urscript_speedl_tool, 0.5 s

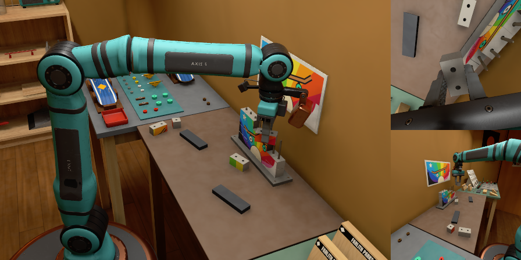R 203 633 976, 0 100 0, 35 0 94, 29. Camera 801, 0 53 85, 100 0 0

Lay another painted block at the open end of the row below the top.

speedl(in_tool([-0.035, 0.065, -0.009, 0.01, 0.00, 1.15]), a=5)
rq_move(254)
